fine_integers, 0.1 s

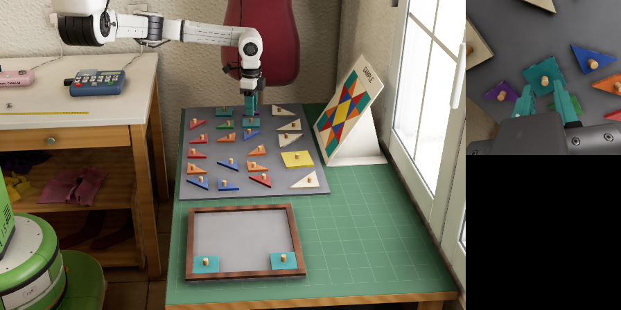R 775 278 798, 0 0 -100, -35 -94 0, 29. Base. Camera 652 -1467 1652, 3 86 -51, 100 -5 -3
77538,27839,79801,30895,-5605,-14,2949,0,0,0

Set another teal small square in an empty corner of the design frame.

77553,27665,78514,30930,-5752,77,2949,5,3,-1
